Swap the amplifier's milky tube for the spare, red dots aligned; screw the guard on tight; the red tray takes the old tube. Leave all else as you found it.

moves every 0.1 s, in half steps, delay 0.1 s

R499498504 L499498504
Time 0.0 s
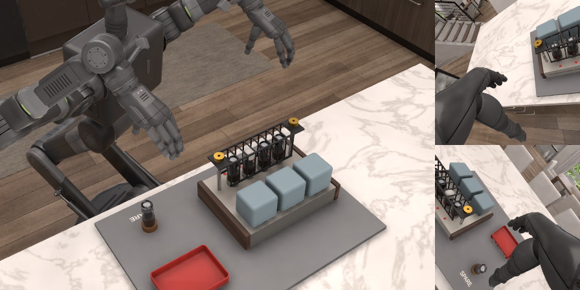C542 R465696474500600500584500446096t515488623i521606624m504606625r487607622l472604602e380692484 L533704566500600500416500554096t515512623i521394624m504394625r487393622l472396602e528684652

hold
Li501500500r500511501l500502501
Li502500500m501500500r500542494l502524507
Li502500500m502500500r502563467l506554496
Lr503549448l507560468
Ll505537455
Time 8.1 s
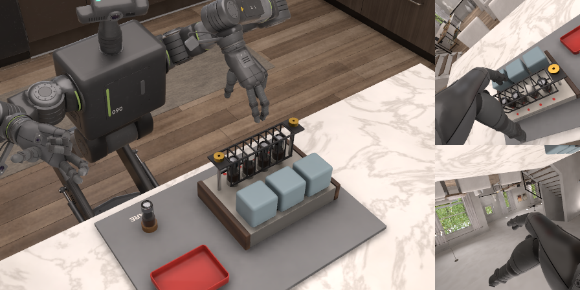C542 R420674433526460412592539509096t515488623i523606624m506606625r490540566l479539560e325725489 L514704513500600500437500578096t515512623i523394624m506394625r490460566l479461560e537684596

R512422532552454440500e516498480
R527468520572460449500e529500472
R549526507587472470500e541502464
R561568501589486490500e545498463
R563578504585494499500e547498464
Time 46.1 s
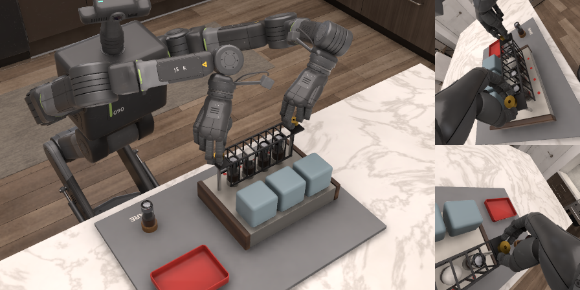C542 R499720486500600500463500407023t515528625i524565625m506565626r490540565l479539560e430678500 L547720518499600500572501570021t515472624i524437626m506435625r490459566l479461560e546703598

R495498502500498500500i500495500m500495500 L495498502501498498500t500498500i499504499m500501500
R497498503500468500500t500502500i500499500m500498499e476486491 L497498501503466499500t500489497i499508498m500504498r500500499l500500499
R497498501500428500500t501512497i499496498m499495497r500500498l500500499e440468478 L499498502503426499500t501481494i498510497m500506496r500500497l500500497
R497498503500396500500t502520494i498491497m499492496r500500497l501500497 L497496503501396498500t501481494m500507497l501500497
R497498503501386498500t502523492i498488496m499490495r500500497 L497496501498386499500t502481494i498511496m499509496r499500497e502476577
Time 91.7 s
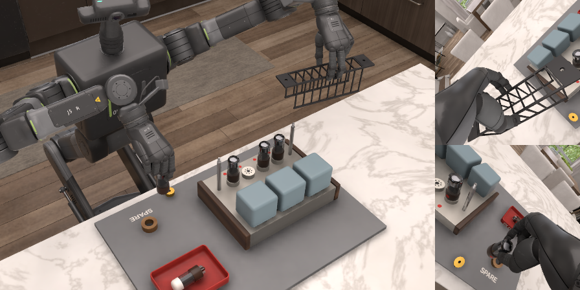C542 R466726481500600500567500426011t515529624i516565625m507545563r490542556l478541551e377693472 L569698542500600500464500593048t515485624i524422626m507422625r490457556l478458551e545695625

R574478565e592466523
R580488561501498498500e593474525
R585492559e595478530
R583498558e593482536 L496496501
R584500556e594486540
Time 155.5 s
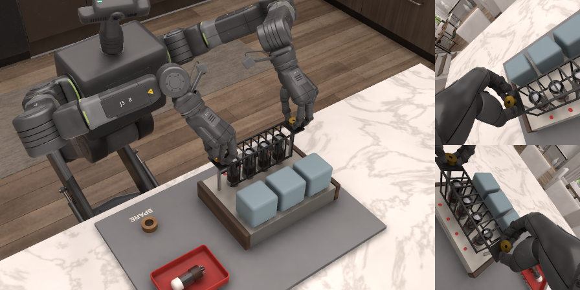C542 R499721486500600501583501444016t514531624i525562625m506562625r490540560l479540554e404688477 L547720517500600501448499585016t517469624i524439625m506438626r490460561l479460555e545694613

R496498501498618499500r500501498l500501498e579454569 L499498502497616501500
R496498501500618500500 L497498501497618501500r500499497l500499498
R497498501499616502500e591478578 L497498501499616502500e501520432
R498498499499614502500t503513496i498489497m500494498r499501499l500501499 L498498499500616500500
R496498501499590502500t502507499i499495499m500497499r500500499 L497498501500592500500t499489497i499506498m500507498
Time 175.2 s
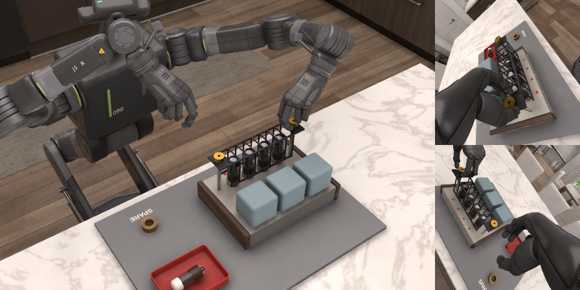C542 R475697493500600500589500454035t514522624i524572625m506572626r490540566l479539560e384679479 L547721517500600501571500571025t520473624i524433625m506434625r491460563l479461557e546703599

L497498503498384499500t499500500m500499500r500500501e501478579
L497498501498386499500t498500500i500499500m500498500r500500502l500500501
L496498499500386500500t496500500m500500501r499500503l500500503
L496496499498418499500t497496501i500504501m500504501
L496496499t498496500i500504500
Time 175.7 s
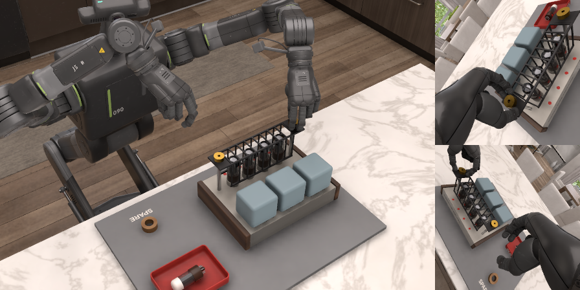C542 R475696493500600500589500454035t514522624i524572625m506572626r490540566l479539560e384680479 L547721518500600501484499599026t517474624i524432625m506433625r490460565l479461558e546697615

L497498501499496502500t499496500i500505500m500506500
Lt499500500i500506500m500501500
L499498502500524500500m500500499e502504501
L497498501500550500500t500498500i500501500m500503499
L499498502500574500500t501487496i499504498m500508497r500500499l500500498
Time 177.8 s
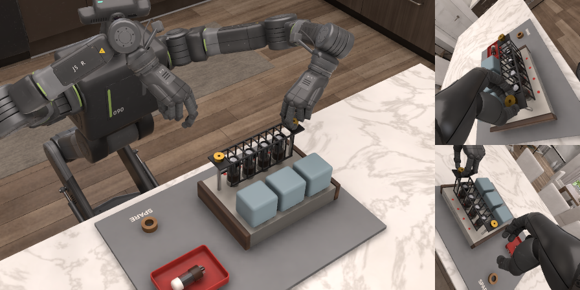C542 R475696493500600500589500454035t514522624i524572625m506572626r490540566l479539560e384679479 L548721517499600499571501571015t521469624i524437626m504441625r490459557l478458551e547704599

L495492502t500501500i500499500m500498500
L495482502t499502500i500498500m500497500
L495466502t498505500i500495500m500493500r500500501l500501501
L497450508499498497500t496509500i499493500m501489500r500501503l500500502
L499440515500494500500t495506500m502491500r500499505l501502505
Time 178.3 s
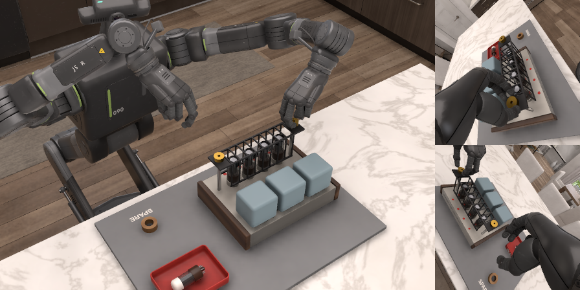C542 R475696493500600500589500454035t514522624i524572625m506572626r490540566l479539560e384679479 L547718517499600500571501570023t522472624i525433626m504436625r490460557l478459552e546702598

L500446523500484500500t495503500r500500504l501501503
L501460532500472500500m501499500r500501503l500500503e502480541
L504470542501466498500r500501503l500500502
L505470551501464498500t499500500
L504468553500464500500r500499503l501501502
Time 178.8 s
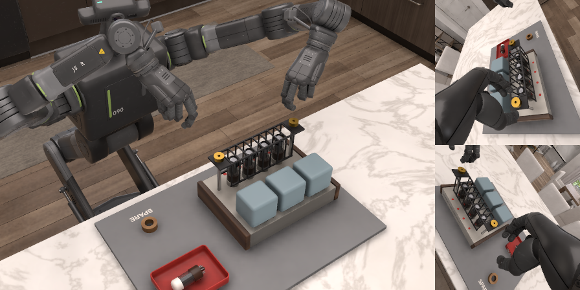C542 R475697493500600500589500454035t514522624i524572625m506572626r490540566l479539560e384680479 L548707523500600499559501581036t516479624i524428626m506428625r490461563l478460557e545697604

L505470551500464500500
L504470548500464500500
L504472548501466498500l500500501
L503472544501470498500
L502476537500474500500
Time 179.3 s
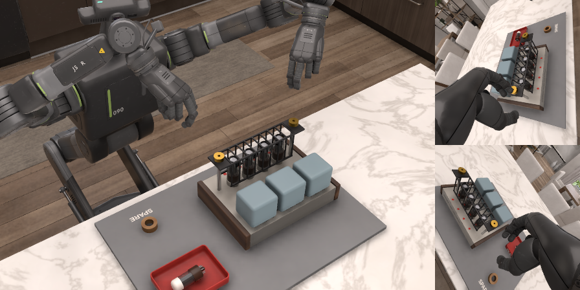C542 R475696493500600500589500454035t514522624i524572625m506572626r490540566l479539560e384680479 L550700536500600500531500595036t515479624i524428626m506428625r490460566l479461559e546696619

L500484523500482500500
L501490515502488501500e495490515
L497494508e495490507
L497494503
hold
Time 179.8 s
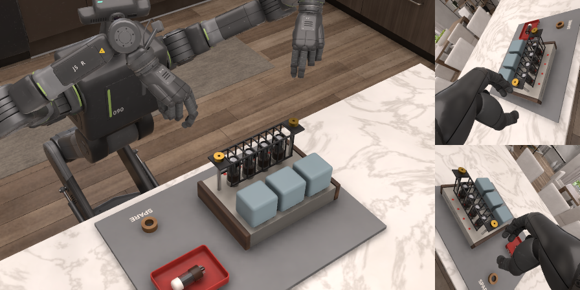C542 R475696493500600500589500454035t514522624i524572625m506572626r490540566l479539560e385680479 L551696542500600500517500599036t515479624i524428626m506428625r490460566l478461560e545695625

hold
hold
hold
hold
hold
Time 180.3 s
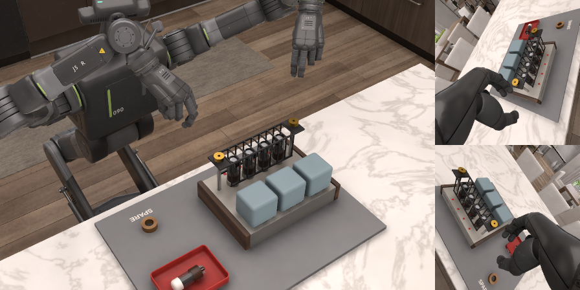C542 R475696493500600500589500454035t514522624i524572625m506572626r490540566l479539560e385680479 L551696542500600500517500599036t515479624i524428626m506428625r490460566l478461560e545695624

hold
hold
hold
hold
hold
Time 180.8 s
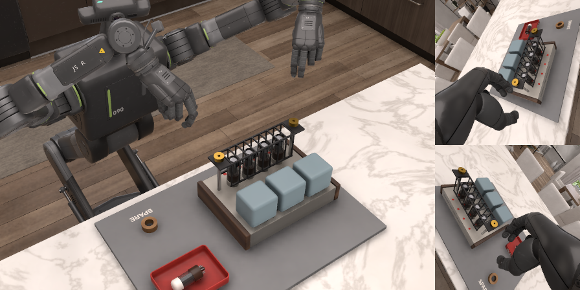C542 R475696493500600500589500454035t514522624i524572625m506572626r490540566l479539560e385680479 L551696542500600500517500599036t515479624i524428626m506428625r490460566l478461560e545695624

done
